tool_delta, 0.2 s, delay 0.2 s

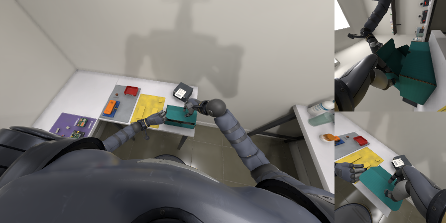R 105 571 292, -31 94 -13, -11 10 99, 11, tips 15 28 124, 15 65 125, 6 44 74, -10 40 66, -21 39 59. L 2 660 328, 63 28 73, -69 64 35, 4, tips 13 -27 125, 17 -49 125, 6 -44 67, -10 -42 60, -21 -40 54. Base. Head 12 62. Camera 768, 0 89 46, 100 0 0

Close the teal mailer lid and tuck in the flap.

R517507517506504507499t500500500i500500500m500500500r500500499l500500499 L501500501500500500496t504494499i501503499m500500500r500500500l500500500 B500500500
